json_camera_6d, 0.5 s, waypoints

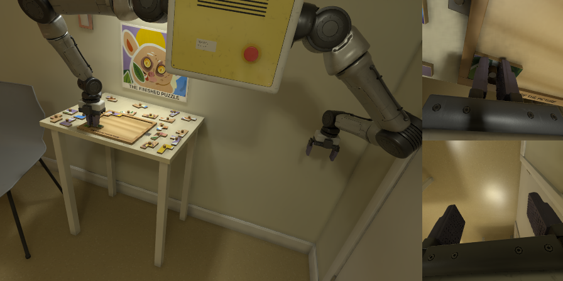R 485 61 1124, -14 86 49, 97 22 -11, 94. L -526 -83 1128, -14 86 49, 98 18 -3, 16. Base. Camera 1340, 14 -86 -49
{"right": {"position": [0.485, 0.061, 1.124], "rotation": [0.206, -0.458, 0.865, 0.969, 0.222, -0.113], "gripper": 0.094}, "left": {"position": [-0.526, -0.083, 1.128], "rotation": [0.115, -0.476, 0.872, 0.983, 0.180, -0.031], "gripper": 0.016}, "base": [0.000, 0.000, 0.000]}

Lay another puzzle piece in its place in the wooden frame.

{"right": {"position": [0.484, 0.061, 1.124], "rotation": [0.206, -0.458, 0.865, 0.969, 0.222, -0.113], "gripper": 0.094}, "left": {"position": [-0.527, -0.103, 1.119], "rotation": [0.128, -0.473, 0.872, 0.981, 0.187, -0.042], "gripper": 0.022}, "base": [0.000, 0.000, 0.000]}
